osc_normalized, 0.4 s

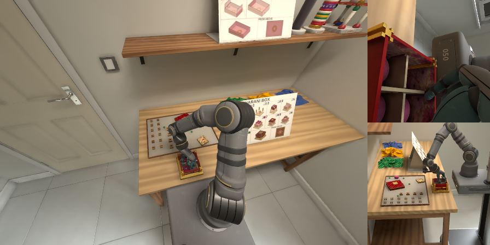R 269 64 71, -30 30 -91, -70 -71 0, 27, tips 13 12 104, 13 65 105, 6 37 54. Base. Camera 17 141 715, 65 -15 -75, -23 -97 0

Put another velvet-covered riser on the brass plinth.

[-0.001, 0.006, 0.270, 0.000, 0.000, 0.000, 0.31, 0.001, 0.016, 0.000, 0.000, 0.000, 0.000, 0.000, -0.003, 0.018, 0.000, 0.000, 0.000]
